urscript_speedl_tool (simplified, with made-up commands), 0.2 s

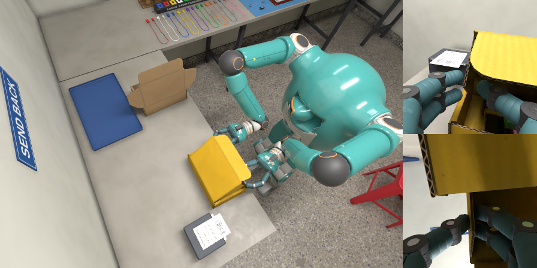R 90 839 418, -89 1 -45, 44 -5 -89, 0, tips 0 -6 144, 12 9 146, -12 7 146. L 211 835 259, -78 11 -62, -63 -4 78, 15, tips 0 16 146, 12 -16 147, -12 -16 146. Base. Camera 956, 4 88 48, 100 -5 0

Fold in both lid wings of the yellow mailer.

right: speedl(in_tool([0.000, 0.000, 0.000, 0.00, 0.00, 0.00]), a=5)
right: rq_move(254)
right: set_thumb([0.000, 0.000, 0.000])
right: set_index([0.000, 0.000, 0.000])
right: set_middle([0.000, 0.000, 0.000])
left: speedl(in_tool([0.010, -0.120, 0.031, -0.03, -0.33, 0.09]), a=5)
left: rq_move(226)
left: set_thumb([0.000, 0.000, 0.000])
left: set_index([0.000, 0.000, 0.000])
left: set_middle([0.000, 0.000, 0.000])
set_base([0.000, 0.000, 0.00])
